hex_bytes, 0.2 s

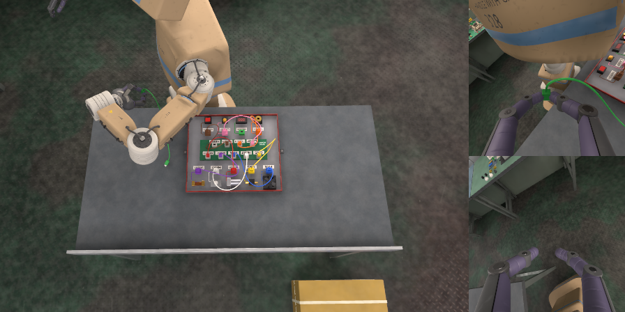R -756 1154 1063, -55 80 -23, 23 41 88, 27, tips 0 -22 146, 0 22 146. L -373 1194 698, 37 66 65, 68 28 -68, 7, tips 0 11 145, 0 -12 146. Base. Camera 1437, 0 94 34, 100 0 0

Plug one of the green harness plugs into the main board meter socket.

800800800800800800C8980080080080080080080F803812800800800FFF80086D85580078087F800800800
